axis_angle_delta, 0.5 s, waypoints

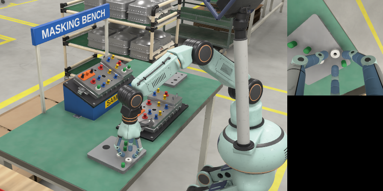R 247 554 62, 0 -1 -100, -38 92 -1, 35, tips 0 -26 147, 22 13 147, -22 12 147. Base. Camera -379 1573 949, 43 -77 -46, -86 -51 4

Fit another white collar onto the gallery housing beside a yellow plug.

position: 0.2 0.1 -1.2; rotation: 0.93 -0.22 0.30 0.2; gripper: 3.5; thumb: 0.0 0.1 0.0; index: 0.0 -0.1 0.0; middle: 0.0 0.0 0.0
base: 0.0 0.0 0.0
